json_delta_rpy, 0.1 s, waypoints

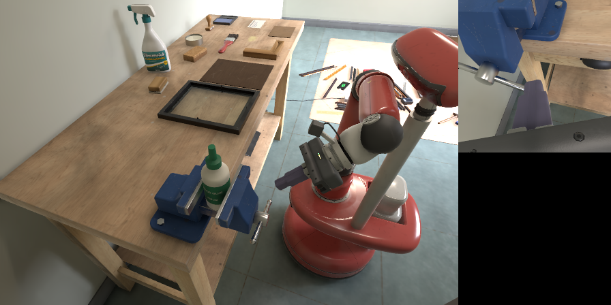R 233 450 949, 73 34 -59, 42 -91 0, 0. Camera 191 828 1424, 29 -65 -71, -93 -36 -5

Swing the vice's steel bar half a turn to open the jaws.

{"arm": {"position": {"x": 13.5, "y": 12.2, "z": -8.2}, "rotation": {"roll": -0.2, "pitch": 0.2, "yaw": -0.2}}}
